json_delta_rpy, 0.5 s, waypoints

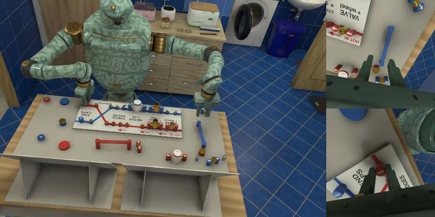R 382 -125 51, -1 1 -100, -95 30 1, 24. L 511 478 173, -1 1 -100, -12 99 1, 34. Base. Camera 1433 226 1045, -73 5 -68, -4 99 11

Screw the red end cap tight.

{"right": {"position": {"x": 2.4, "y": 0.1, "z": -0.4}, "rotation": {"roll": 0.0, "pitch": 0.0, "yaw": -0.8}, "grip": 0.33}, "left": {"position": {"x": 0.5, "y": 0.0, "z": -0.3}}, "base": {"forward": 0.0, "left": 0.1, "turn_left": 0.0}}
